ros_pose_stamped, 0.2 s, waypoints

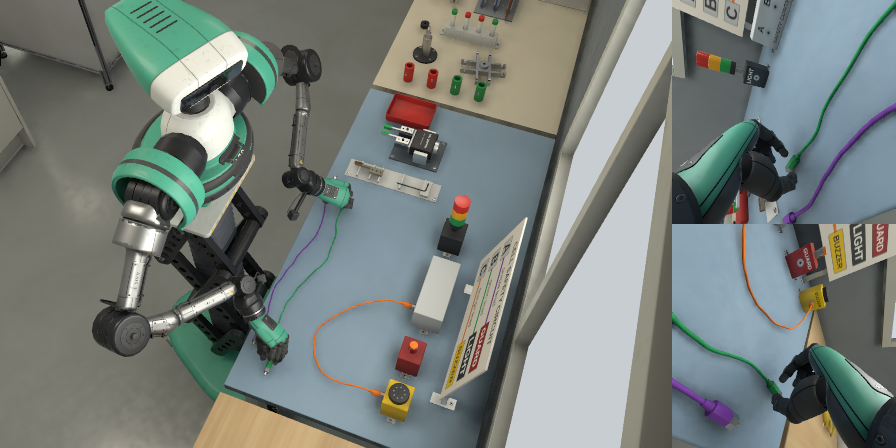R 283 -293 29, 0 -51 -86, 100 1 0, 8, tips 16 30 123, 16 63 125, 6 44 74, -10 40 65, -21 39 59. L 278 248 27, 1 52 -85, -100 0 -1, 14, tips 15 -26 124, 16 -67 125, 6 -43 74, -10 -40 66, -21 -39 60. Base. Camera 672 -908 1681, -19 54 -82, 93 36 2
right_pose: {position: {x: 0.2834, y: -0.2932, z: 0.0288}, orientation: {x: 0.680, y: 0.685, z: -0.185, w: 0.185}}
right_gripper: {position: 0.0085}
right_thumb: {thumb_x: 0.0158, thumb_y: 0.0301, thumb_z: 0.1233}
right_index: {index_x: 0.0160, index_y: 0.0634, index_z: 0.1245}
right_middle: {middle_x: 0.0064, middle_y: 0.0438, middle_z: 0.0735}
right_ring: {ring_x: -0.0099, ring_y: 0.0403, ring_z: 0.0651}
right_little: {little_x: -0.0213, little_y: 0.0395, little_z: 0.0590}
left_pose: {position: {x: 0.2782, y: 0.2476, z: 0.0274}, orientation: {x: -0.682, y: 0.680, z: 0.189, w: 0.194}}
left_gripper: {position: 0.0140}
left_thumb: {thumb_x: 0.0151, thumb_y: -0.0259, thumb_z: 0.1238}
left_index: {index_x: 0.0157, index_y: -0.0666, index_z: 0.1252}
left_middle: {middle_x: 0.0058, middle_y: -0.0433, middle_z: 0.0741}
left_ring: {ring_x: -0.0097, ring_y: -0.0402, ring_z: 0.0662}
left_little: {little_x: -0.0215, little_y: -0.0389, little_z: 0.0598}
base: {forward: 0.0000, left: 0.0000, turn_left: 0.000}

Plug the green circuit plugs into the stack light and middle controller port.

right_pose: {position: {x: 0.2835, y: -0.2932, z: 0.0145}, orientation: {x: 0.679, y: 0.686, z: -0.184, w: 0.185}}
right_gripper: {position: 0.0133}
right_thumb: {thumb_x: 0.0147, thumb_y: 0.0267, thumb_z: 0.1243}
right_index: {index_x: 0.0150, index_y: 0.0668, index_z: 0.1255}
right_middle: {middle_x: 0.0064, middle_y: 0.0435, middle_z: 0.0742}
right_ring: {ring_x: -0.0099, ring_y: 0.0403, ring_z: 0.0653}
right_little: {little_x: -0.0213, little_y: 0.0395, little_z: 0.0597}
left_pose: {position: {x: 0.2783, y: 0.2476, z: 0.0141}, orientation: {x: -0.682, y: 0.680, z: 0.188, w: 0.193}}
left_gripper: {position: 0.0066}
left_thumb: {thumb_x: 0.0152, thumb_y: -0.0269, thumb_z: 0.1238}
left_index: {index_x: 0.0157, index_y: -0.0656, index_z: 0.1252}
left_middle: {middle_x: 0.0068, middle_y: -0.0433, middle_z: 0.0741}
left_ring: {ring_x: -0.0107, ring_y: -0.0402, ring_z: 0.0662}
left_little: {little_x: -0.0205, little_y: -0.0388, little_z: 0.0598}
base: {forward: 0.0001, left: 0.0000, turn_left: 0.000}
